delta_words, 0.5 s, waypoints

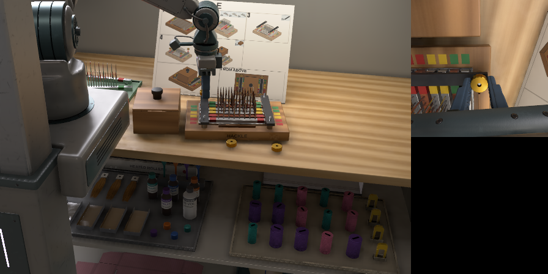R 12 650 1411, 1 100 0, -8 0 100, 26. Base. Camera 716, 1 49 87, 100 -2 0

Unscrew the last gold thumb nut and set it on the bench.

R left 4 near 1 ccw 70 tipleft 1 close 26 B500500501
